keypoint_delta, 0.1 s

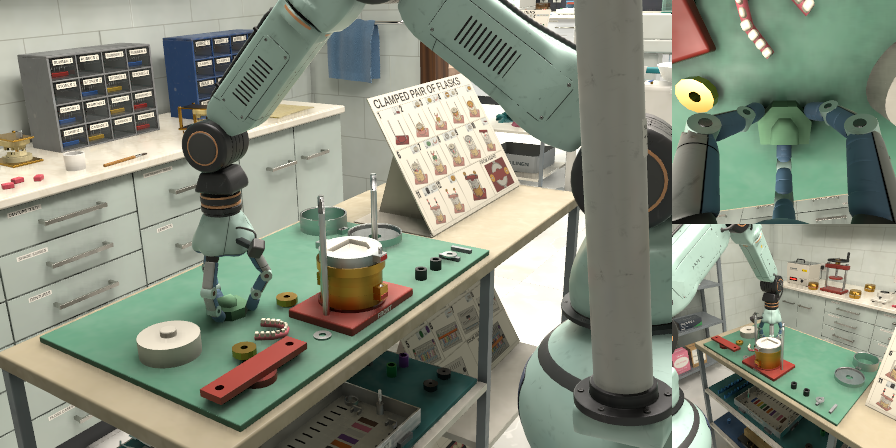R -181 471 1020, -1 100 0, -99 -1 -16, 48, tips 0 -32 147, 28 16 147, -28 16 147. Base. Camera 499, -1 32 95, 100 4 0

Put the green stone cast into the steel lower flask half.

R500499500484500498518501503t500511496i485491493m515491493
